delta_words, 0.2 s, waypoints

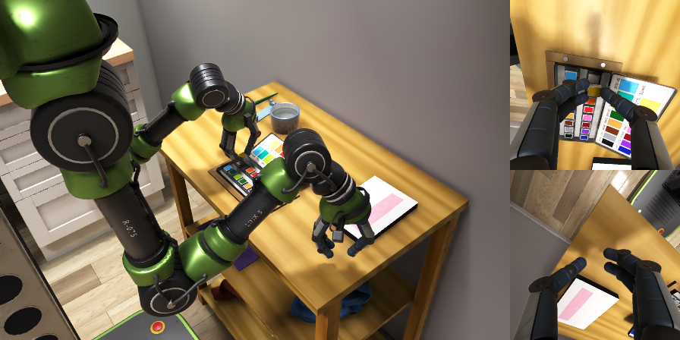R 124 709 588, 0 100 0, -98 0 21, 25, tips 0 -21 145, 12 21 147, -12 20 147. L -76 725 923, -1 100 0, 77 0 64, 15, tips 0 16 145, 12 -16 146, -12 -16 146. Base. Camera 771, -4 65 76, 100 6 0

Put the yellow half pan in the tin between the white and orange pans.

R right 0t500499500i500500500m500500500 L right 5 down 8 near 14 cw 4 close 14t500497499i500503499m500503499 B500500500
